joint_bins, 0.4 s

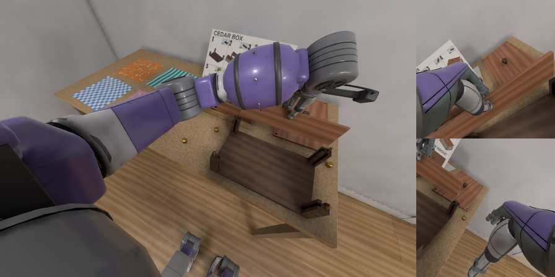R joints 96 98 -66 136 72 -64 44, 396 -332 246, 0 0 -100, 100 0 0, 96, tips 15 -12 123, 21 106 124, 4 106 125, -13 107 122. L joints 92 11 -63 95 32 -99 65, 555 -44 206, 0 0 -100, -100 0 0, 3, tips 15 -37 125, 21 -55 125, 4 -54 125, -12 -54 121. Torso joints 444. Base. Head 29 54. Camera 145 35 518, 51 28 -81, 48 -88 0

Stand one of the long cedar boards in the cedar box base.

128 128 128 128 128 128 128 255 128 128 128 128 128 128 128 128 128 128 128 128 122 134 127 133 127 141 121 0 128 128 128 128 128 128 128 128 128 128 128 128 128 128 128 128 128 128
